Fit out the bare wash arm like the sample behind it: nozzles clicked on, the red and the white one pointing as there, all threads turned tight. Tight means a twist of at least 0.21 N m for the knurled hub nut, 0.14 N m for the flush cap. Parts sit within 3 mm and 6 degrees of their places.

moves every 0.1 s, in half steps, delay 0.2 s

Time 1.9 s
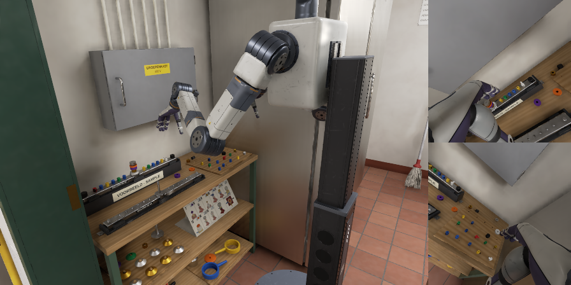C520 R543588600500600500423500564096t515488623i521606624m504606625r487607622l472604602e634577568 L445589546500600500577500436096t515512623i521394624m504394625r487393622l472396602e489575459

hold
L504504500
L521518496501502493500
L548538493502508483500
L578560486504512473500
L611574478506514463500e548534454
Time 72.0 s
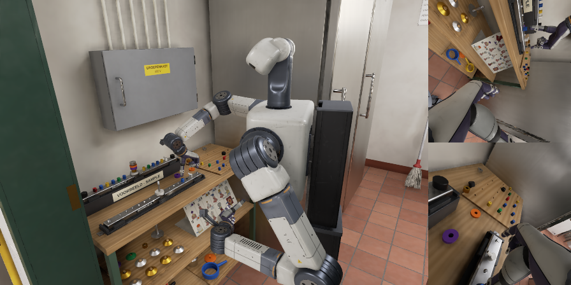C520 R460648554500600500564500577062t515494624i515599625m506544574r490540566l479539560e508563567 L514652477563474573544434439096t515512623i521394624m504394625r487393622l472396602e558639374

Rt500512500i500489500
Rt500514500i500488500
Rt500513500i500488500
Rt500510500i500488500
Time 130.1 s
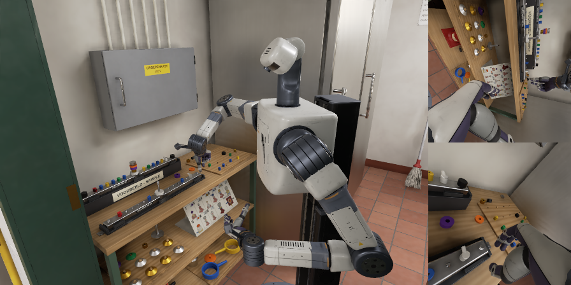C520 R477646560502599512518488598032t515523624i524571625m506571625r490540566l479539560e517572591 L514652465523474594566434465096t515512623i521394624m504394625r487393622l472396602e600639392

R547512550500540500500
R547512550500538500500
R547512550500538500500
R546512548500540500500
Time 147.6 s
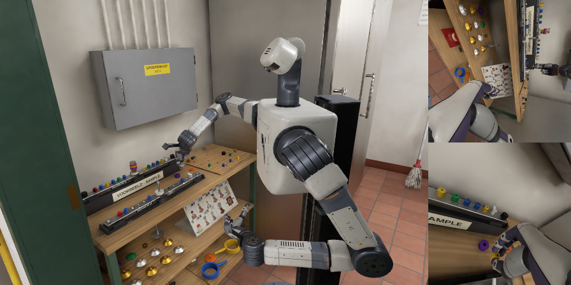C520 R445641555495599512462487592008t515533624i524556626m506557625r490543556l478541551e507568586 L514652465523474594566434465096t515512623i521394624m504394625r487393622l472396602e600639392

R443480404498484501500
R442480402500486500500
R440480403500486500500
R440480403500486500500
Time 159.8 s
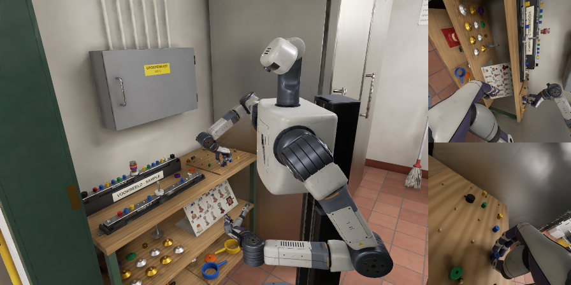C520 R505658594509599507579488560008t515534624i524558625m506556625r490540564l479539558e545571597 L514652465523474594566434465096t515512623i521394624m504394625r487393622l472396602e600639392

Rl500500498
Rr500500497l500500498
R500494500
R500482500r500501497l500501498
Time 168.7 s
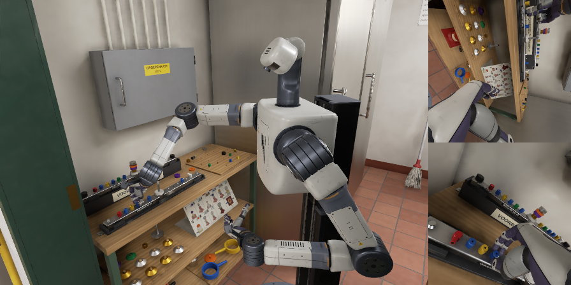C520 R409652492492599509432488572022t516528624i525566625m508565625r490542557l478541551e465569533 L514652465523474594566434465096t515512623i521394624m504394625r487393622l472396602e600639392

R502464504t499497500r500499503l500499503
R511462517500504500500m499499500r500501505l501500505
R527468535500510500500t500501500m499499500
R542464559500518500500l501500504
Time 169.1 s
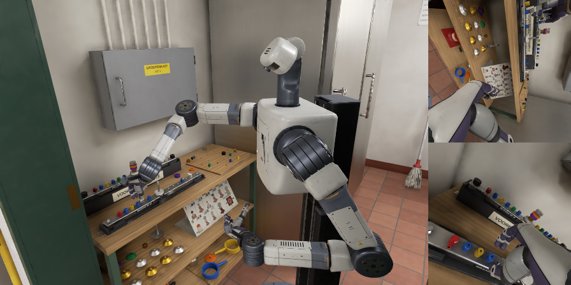C520 R410647493492599509433488573033t515523624i524571626m507571625r490541561l478539556e466566536 L514652465523474594566434465096t515512623i521394624m504394625r487393622l472396602e600639392

R555456575500522500500r500500502l500500502
R562452585499526498500
R562456585499526498500r500499501
R557470579500524500500
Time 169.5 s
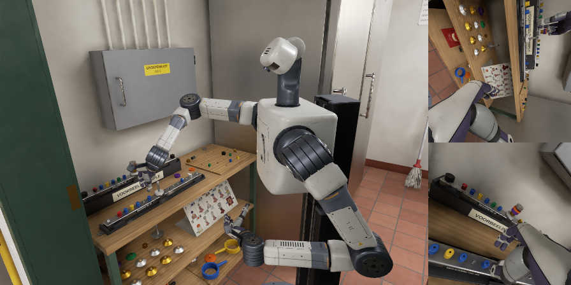C520 R420638507493599510444488582032t515523624i524571626m506571625r490541565l479539559e472560549 L514652465523474594566434465096t515512623i521394624m504394625r487393622l472396602e600639392

R551490572502522499500r500499501
R556508577502524499500
R562516585500526500500
R569522593499528498500
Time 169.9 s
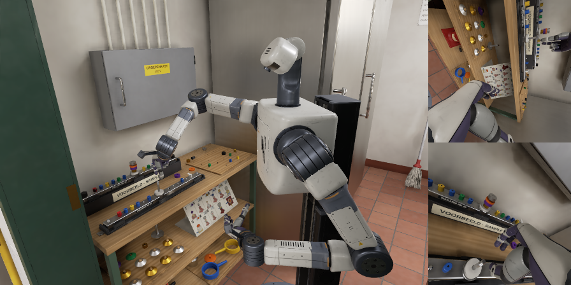C520 R432635523495599511459488590032t515523624i524571626m506571625r490540566l479539560e480558562 L514652465523474594566434465096t515512623i521394624m504394625r487393622l472396602e600639392

R567522594501528497500
R566522592502528499500e559508557
R565522590500528500500
R568520591500528500500
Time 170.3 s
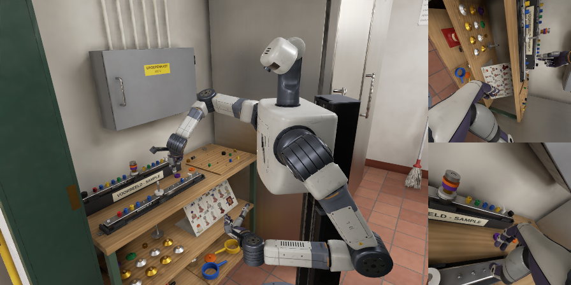C520 R446639542497599512477488597032t515523624i524571626m506571625r490540566l479539560e492561576 L514652465523475594566434466096t515512623i521394624m504394625r487393622l472396602e600639392

R568520591500526500500
R568520591502526499500
R568522591502528499500
R566522592500528500500
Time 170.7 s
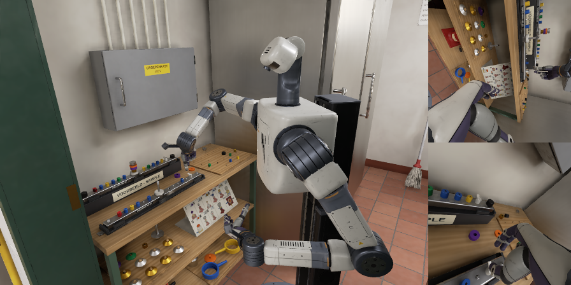C520 R460644561499599512496488599032t515523624i524571626m506571625r490540566l479539560e508564587 L514652465523475594566434466096t515512623i521394624m504394625r487393622l472396602e600639392

R566522592500528500500e596524533
R568520591500528500500
R566520587502526499500
R556518577502522499500
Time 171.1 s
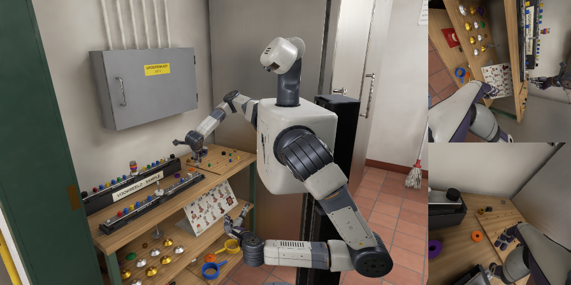C520 R474648580502599512517488598032t515523624i524571626m506571625r490540566l479539560e528569595 L514652465523474594566434466096t515512623i521394624m504394625r487393622l472396602e600639392

R543516561500518500500
R529510543500514500500
R520508530500510500500
R512504514
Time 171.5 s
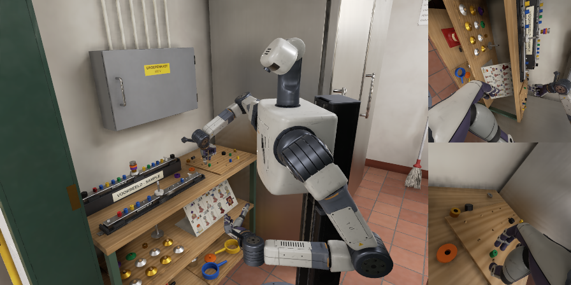C520 R483651594504599511530488595032t515524624i524571626m506571625r490540566l479539560e540571597 L514652465523474594566434466096t515512623i521394624m504394625r487393622l472396602e600639392

hold
R500500500
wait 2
R503516501t500503500i500494499m500496500
R504530503
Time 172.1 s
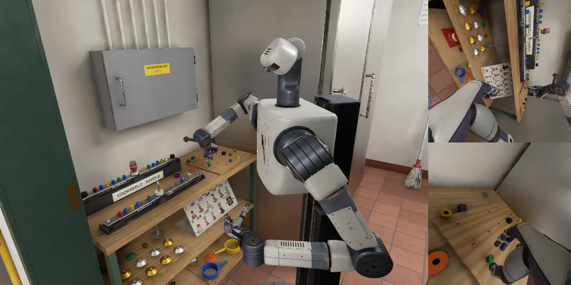C520 R485652596504599511532488594032t515524624i524571626m506571625r490540566l479539560e542571597 L514652465523474594566434465096t515512623i521394624m504394625r487393622l472396602e600639392

R501530502t500503500i500495500m500496500
R500522500t500503500i500496500m500496500
R500512500i500496500m500496500
R500504500t499503500i500495500m500496500
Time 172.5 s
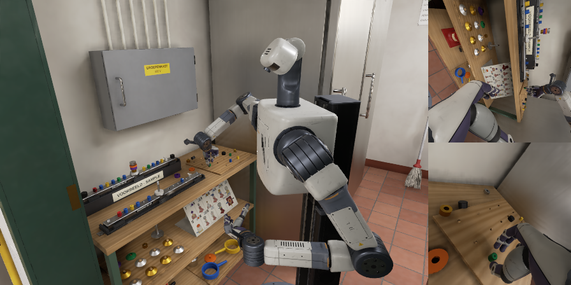C520 R485657596504599511532488594024t516527624i524565625m506567625r490540566l479539560e539571596 L514652465523474594566434466096t515512623i521394624m504394625r487393622l472396602e600639392

Rt499503500i500496500m500496500
Rt500503500i500496500m500496500
Rt500503500i500495500m500495500
Rt500503500m500495500
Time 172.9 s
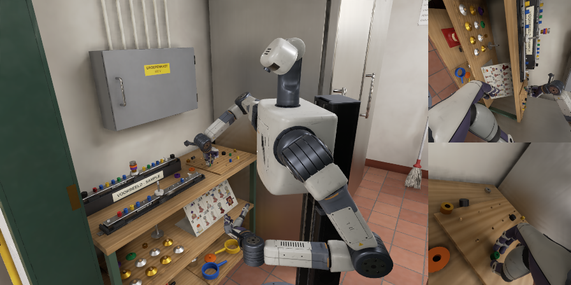C520 R485658596504599511532488594015t515530624i524559625m506561625r490540566l479539560e539571596 L514652465523474594566434465096t515512623i521394624m504394625r487393622l472396602e600639392

Rt500504500i500495500m500495500
R500502500t500499500i500501500m500495500
Rt501504499i499497499m500498499r500500499
Rt501510497i498495498m500497498r500500497l500500498
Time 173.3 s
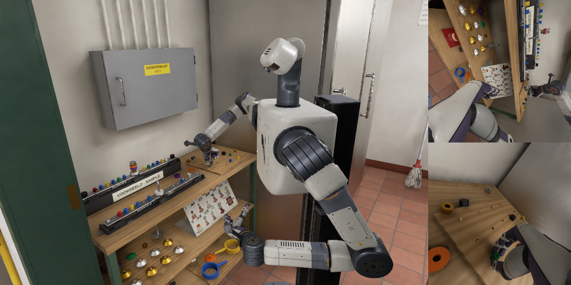C520 R485658596504599511532488594010t515532624i524556626m506557626r490540566l479539560e539571596 L514652465523474594566434465096t515512623i521394624m504394625r487393622l472396602e600639392

Rt501515495i498492497m500495496
Rt501510497i499495498m500497498r500500497l501500497
R500500500t501508498r500500497
R500494500t501508498m499496498r500500497l501501498
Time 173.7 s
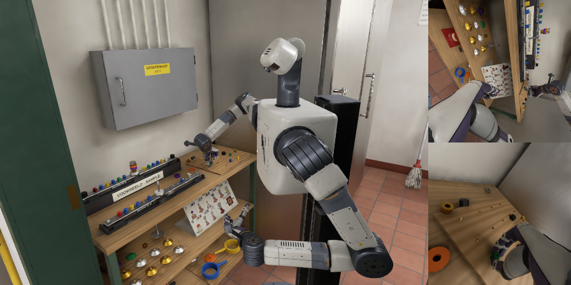C520 R485658596504599511531488594008t515533624i523556625m507556625r490540564l479539558e539571596 L514652465523474594566434465096t515512623i521394624m504394625r487393622l472396602e600639392

R500482500t501509498r500500497l500500498
R496472493500498500500
R486468482500494500500r500500497l500500498
R470466459500488500500t501510497i499494498l500501498
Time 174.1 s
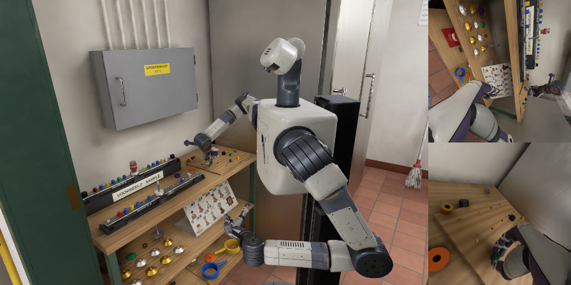C520 R485656596504599511531488594008t515533624i524556625m506556625r491540560l479540555e540571597 L514652465523474594566434465096t515512623i521394624m504394625r487393622l472396602e600639392

R452468435500480500500l500501498
R439472417500474500500r499501498l500501498
R434476408502472499500t501510497m500495498
R433478406500472500500t501511497r500501499l500501499
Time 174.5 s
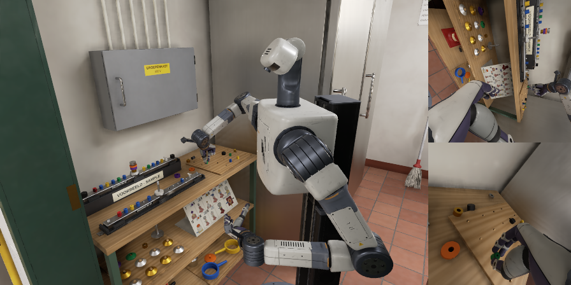C520 R478649586502599512521488597008t515533624i524556625m506556625r491540558l479541553e532570595 L514652465523474594566434465096t515512623i521394624m504394625r487393622l472396602e600639392

R434480408500472500500r500502499l500501499
R432478409500470500500
R435478410500470500500
R433478406498472501500t501512496i498493497e416482456
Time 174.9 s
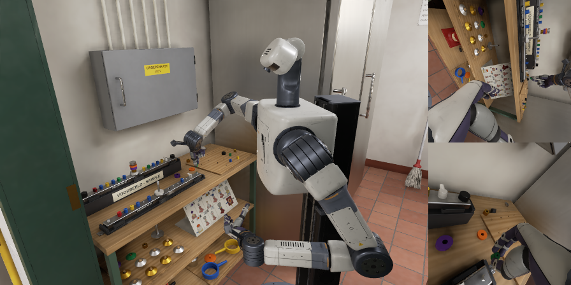C520 R464644567500599513501487599008t515533624i524556625m506556625r490542556l478542551e513568590 L514652465523474594566434465096t515512623i521394624m504394625r487393622l472396602e600639392

R434478408499472498500r500501500
R431478407500470500500
R432478409500470500500
R433478411498472501500
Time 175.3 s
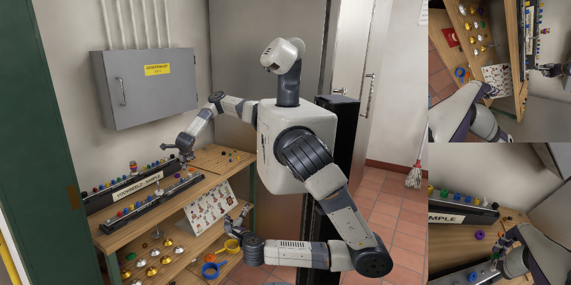C520 R450640547498599512480488597007t515533624i524555625m506556625r490543556l478542551e496565579 L514652465523474594566434465096t515512623i521394624m504394625r487393622l472396602e600639392

R435478410498472501500
R434478408500472500500
R434478408500470500500
R438486415500472500500
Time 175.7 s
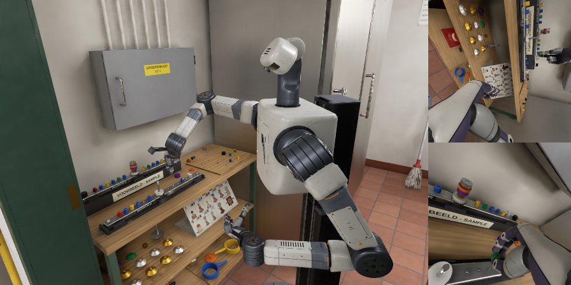C520 R436635528496599511461488591007t515533624i524555625m506556625r490543556l478542551e483563567 L514652465523474594566434465096t515512623i521394624m504394625r487393622l472396602e600639392

R445498425498476501500
R450522431498478501500
R449548432498478501500
R453560436500480500500
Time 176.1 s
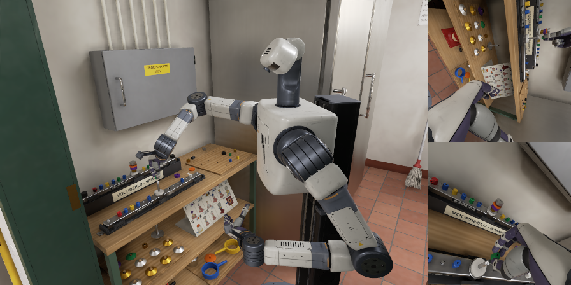C520 R424633511494599510444488582007t515533624i524555625m506556625r490543556l478542551e474563555 L514652465523474594566434465096t515512623i521394624m504394625r487393622l472396602e600639392

R461554448501484502500
R473538462499488503500
R483524477498492501500
R492512489
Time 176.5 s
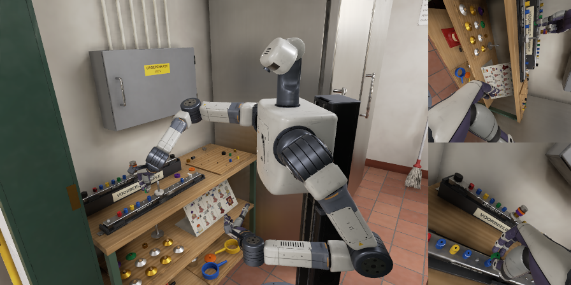C520 R415644499493599510434488574007t515533624i524555625m506556625r490543556l478542551e469568544 L514652465523474594566434465096t515512623i521394624m504394625r487393622l472396602e600639392

R498506496500498500500
hold
hold
hold
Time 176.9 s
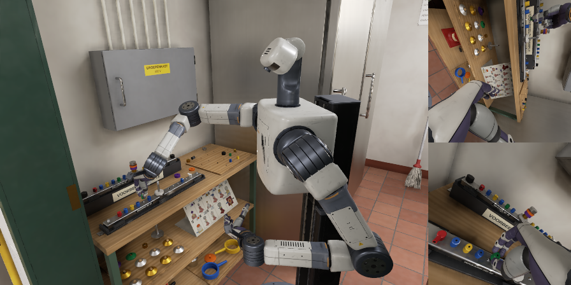C520 R413647497492599509432488572007t515533624i524555625m506556625r490543556l478542551e468569543 L514652465523474594566434465096t515512623i521394624m504394625r487393622l472396602e600639392

R499512503t501517494i498491497m500492496
R497524504t501518494
R497526504t501519493i498489496m500491496
R498518501t502519493
R498514501495500496500
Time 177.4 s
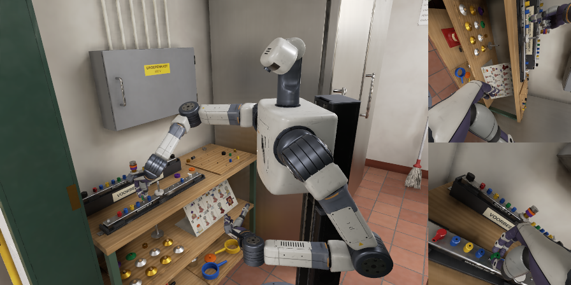C520 R413650497492599509432488572007t515534624i524555625m506556625r490543556l478542551e468571542 L514652465523474594566434465096t515512623i521394624m504394625r487393622l472396602e600639392

R499514503488500490500
R497518504485500485500
R497518504486500487500
R504520498503500501500m499489495
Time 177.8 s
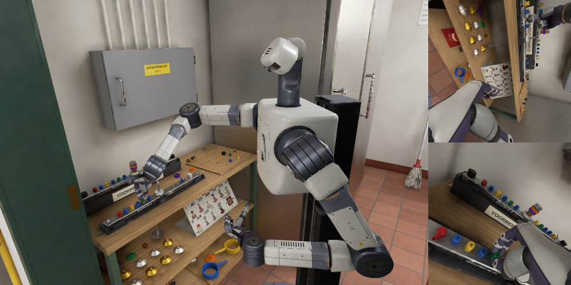C520 R413651498496600504432494573006t514535623i525555625m507557625r490543556l478542551e469572544 L514652465523474594567434465096t515512623i521394624m504394625r487393622l472396602e600639392

R508520494519500515500
R510522488527498522500
R511524490525498521500t503516494e485510458
R505524497506500503500
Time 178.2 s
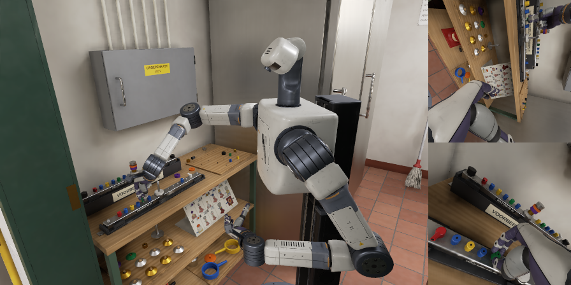C520 R413651497491599509432488573005t514536623i525555625m507558625r490543556l478542551e468573541 L514652465523475594567434465096t515512623i521394624m504394625r487393622l472396602e600639392

R497522504485500485500
R495522507475500475500
R495522507476498476500
R501522502494498492500
